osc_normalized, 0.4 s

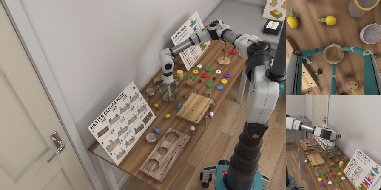R 520 -349 26, 0 0 -100, 31 -95 0, 77, tips 0 -44 199, 39 22 199, -39 22 199. Base. Camera 242 959 1388, 24 -67 -70, -97 -24 -10

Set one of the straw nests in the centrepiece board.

[-0.001, 0.001, 0.030, 0.000, 0.000, 0.000, 0.36, 0.000, 0.031, -0.005, -0.031, -0.022, -0.005, 0.034, -0.019, -0.006, 0.000, 0.000, 0.000]
